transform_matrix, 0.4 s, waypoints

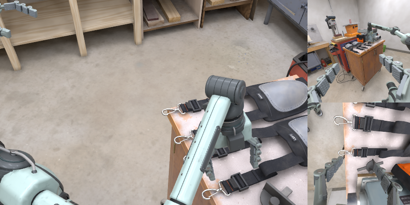R 345 -643 905, -3 -25 -97, 60 -78 18, 95. L 465 56 1041, 9 -98 -16, -99 -10 7, 116. Camera -98 -646 1574, 61 30 -73, 43 -90 0
right matrix: 0.797 0.604 -0.030 0.345 0.579 -0.776 -0.249 -0.643 -0.174 0.181 -0.968 0.905; gripper: 0.095
left matrix: 0.085 -0.993 0.088 0.465 -0.156 -0.100 -0.983 0.056 0.984 0.070 -0.163 1.041; gripper: 0.116

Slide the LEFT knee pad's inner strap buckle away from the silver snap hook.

right matrix: 0.711 0.678 -0.187 0.354 0.624 -0.731 -0.275 -0.657 -0.323 0.079 -0.943 0.883
left matrix: 0.085 -0.993 0.087 0.465 -0.156 -0.099 -0.983 0.056 0.984 0.070 -0.163 1.041
